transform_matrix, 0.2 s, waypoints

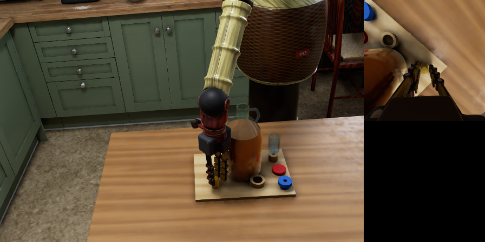R 574 -522 61, 0 0 -100, 42 -91 0, 26. Camera 1425 -840 929, -79 21 -58, 31 95 -8
matrix: 0.907 0.421 -0.001 0.574 0.421 -0.907 -0.004 -0.522 -0.002 0.003 -1.000 0.061; gripper: 0.026

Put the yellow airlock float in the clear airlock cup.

gripper: 0.018
